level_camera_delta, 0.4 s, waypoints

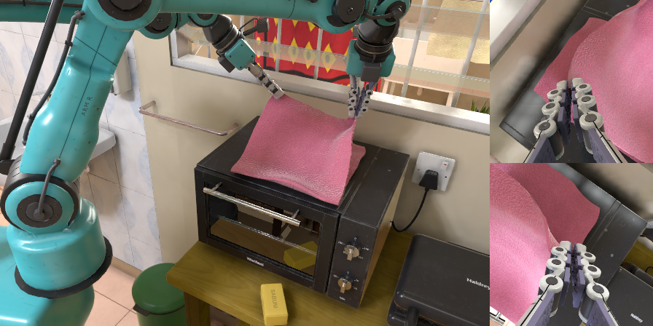R 250 372 811, 4 94 34, 99 0 -14, 3. L 78 371 911, 66 74 13, 20 0 -98, 3. Camera 784, 1 54 84, 100 -1 0

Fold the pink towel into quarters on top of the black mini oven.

R532578558500525500497 L546579568501492499498
